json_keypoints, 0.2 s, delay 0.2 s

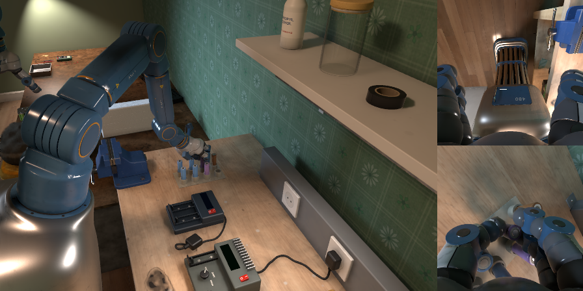R 377 -567 70, 18 -62 -76, -62 -68 40, 8, tips 0 -16 115, 15 12 115, -16 17 118. L 448 -7 382, 0 0 -100, 0 -100 0, 115, tips 0 72 116, 15 -71 117, -15 -71 117. Camera -625 -254 787, 79 -30 -54, -35 -94 1
{"right": {"points": [355.8, -493.0, 161.2, 385.9, -557.9, 63.9, 368.6, -576.9, 75.2], "thumb": [0.0, -15.9, 114.7], "index": [15.3, 12.4, 115.3], "middle": [-16.3, 17.1, 117.5]}, "left": {"points": [447.8, -7.0, 501.9, 447.9, -74.3, 381.9, 447.8, 60.3, 381.9], "thumb": [0.0, 72.0, 115.6], "index": [15.2, -70.7, 117.3], "middle": [-15.2, -70.7, 117.3]}}

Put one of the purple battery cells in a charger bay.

{"right": {"points": [355.1, -493.0, 170.8, 382.7, -560.7, 75.1, 370.4, -574.2, 83.2], "thumb": [0.0, -12.6, 113.0], "index": [15.3, 12.2, 115.1], "middle": [-14.5, 11.7, 114.9]}, "left": {"points": [447.6, -7.0, 501.9, 447.7, -74.3, 382.0, 447.7, 60.3, 381.9]}}
